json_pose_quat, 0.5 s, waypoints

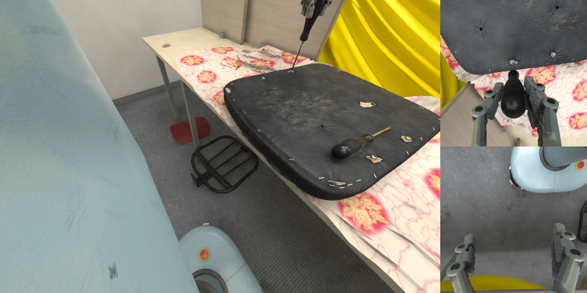R 216 -241 718, 0 0 -100, 0 100 0, 104. L 671 394 987, 3 1 -100, -92 39 -3, 32. Camera 116 63 1078, 35 52 -78, 83 -55 0
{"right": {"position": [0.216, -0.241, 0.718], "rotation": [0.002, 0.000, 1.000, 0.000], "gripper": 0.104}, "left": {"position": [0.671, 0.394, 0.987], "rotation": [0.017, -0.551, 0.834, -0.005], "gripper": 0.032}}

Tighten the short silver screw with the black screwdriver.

{"right": {"position": [0.217, -0.241, 0.718]}, "left": {"position": [0.670, 0.394, 0.983], "rotation": [0.015, -0.408, 0.913, 0.000], "gripper": 0.023}}
